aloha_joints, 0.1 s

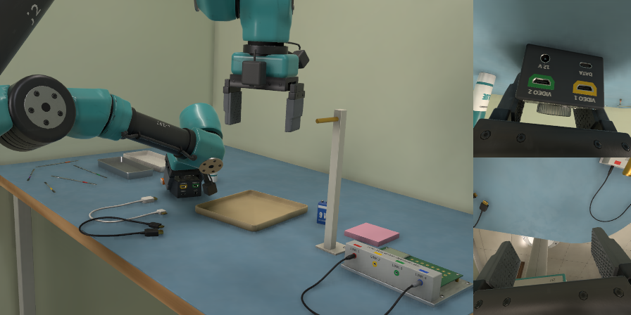R joints -10 30 96 -23 60 22, 633 -250 1043, 0 0 -100, 0 -100 0, 94. L joints -15 87 32 -62 65 94, 913 85 829, 38 49 -79, -79 61 0, 60. Camera -148 -612 1173, 87 45 -22, 47 -88 4
[-0.269, 1.520, 0.551, -1.089, 1.131, 1.639, 0.64, -0.169, 0.525, 1.672, -0.402, 1.043, 0.391, 1.00]

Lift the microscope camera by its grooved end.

[-0.268, 1.498, 0.591, -1.096, 1.122, 1.657, 0.53, -0.169, 0.525, 1.672, -0.402, 1.043, 0.391, 1.00]
